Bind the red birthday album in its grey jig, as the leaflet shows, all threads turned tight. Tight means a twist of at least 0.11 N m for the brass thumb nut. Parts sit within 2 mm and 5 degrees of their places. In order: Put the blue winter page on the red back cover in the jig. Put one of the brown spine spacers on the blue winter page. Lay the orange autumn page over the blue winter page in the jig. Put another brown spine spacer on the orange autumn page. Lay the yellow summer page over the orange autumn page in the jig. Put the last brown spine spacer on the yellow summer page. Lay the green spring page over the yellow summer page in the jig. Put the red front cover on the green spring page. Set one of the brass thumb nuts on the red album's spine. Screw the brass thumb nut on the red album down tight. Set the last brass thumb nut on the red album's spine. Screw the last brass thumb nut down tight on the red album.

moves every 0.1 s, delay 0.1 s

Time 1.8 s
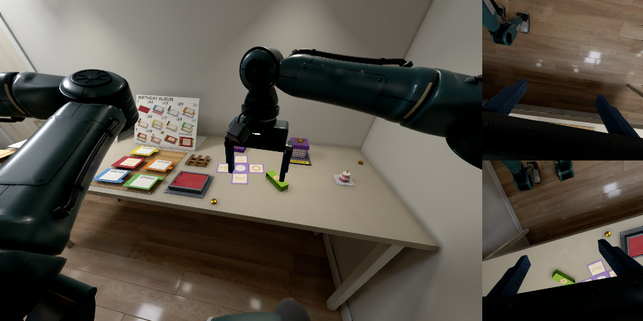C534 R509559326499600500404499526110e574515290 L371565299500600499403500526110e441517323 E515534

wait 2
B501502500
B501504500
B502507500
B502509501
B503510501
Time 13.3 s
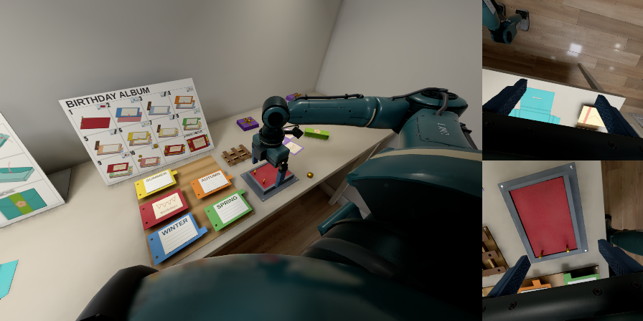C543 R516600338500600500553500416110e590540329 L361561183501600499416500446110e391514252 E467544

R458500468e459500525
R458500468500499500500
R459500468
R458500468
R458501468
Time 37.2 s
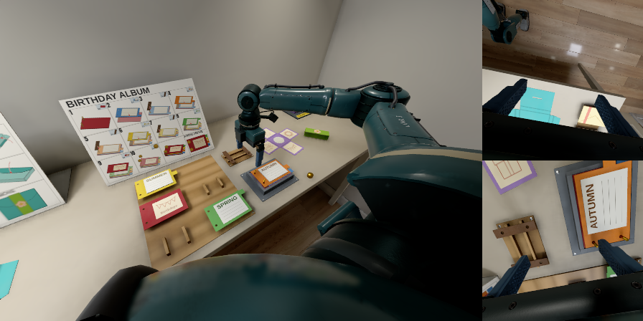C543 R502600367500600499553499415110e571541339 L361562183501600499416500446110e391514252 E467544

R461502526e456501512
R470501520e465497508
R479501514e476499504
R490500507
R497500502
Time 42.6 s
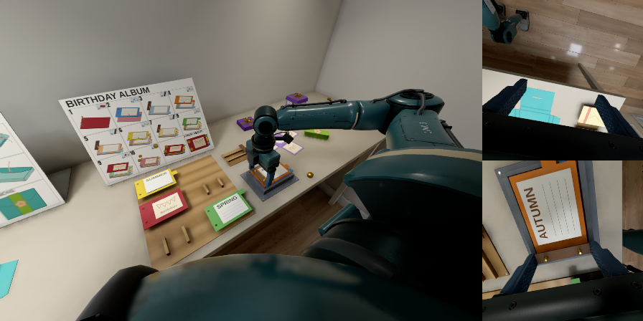C543 R516608345500600500554500416085e589542330 L361561183501600499416500446110e391514252 E467544

R500505499
hold
hold
R500502500500500500512
hold
hold
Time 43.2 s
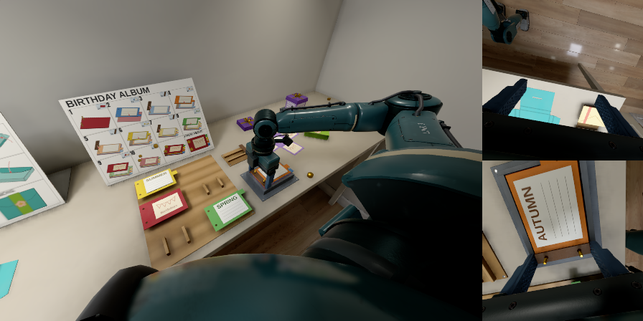C543 R516609344500600501554500416096e588543330 L361561183501600499416500446110e391514252 E467544

hold
hold
hold
R500490500500500500513
R498480500
R485477500
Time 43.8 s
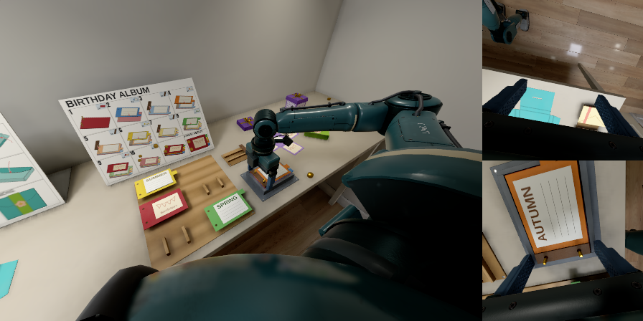C543 R516606344500600500554500416105e589542330 L361561183501600499416500446110e391514252 E467544

R470480499
R457488498
R450496498e452498522
R448500498e448498519
R448501498
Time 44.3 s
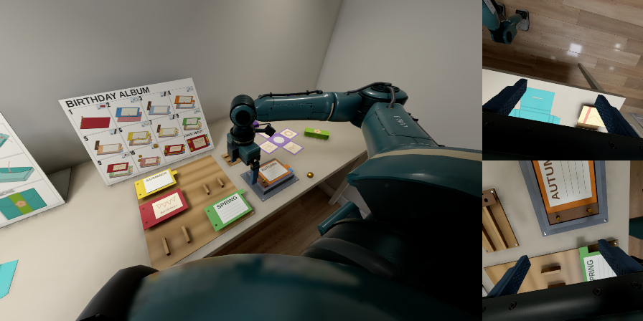C543 R496599344500600500554500416110e567540341 L361561183501600499416500446110e391514252 E467544

R448501498
R448501498
R448501498
R448501498
R448501499e449499495
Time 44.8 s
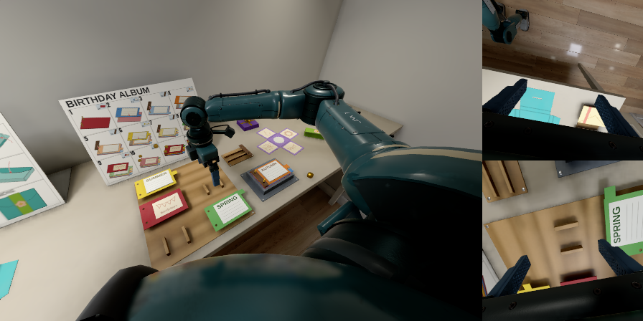C543 R464600343500600500554499416110e538542344 L361561183501600499416500446110e391514252 E467544

R448501499e448498491
R448500499
R448501498501501500500
R450501498
R454500499501500501500
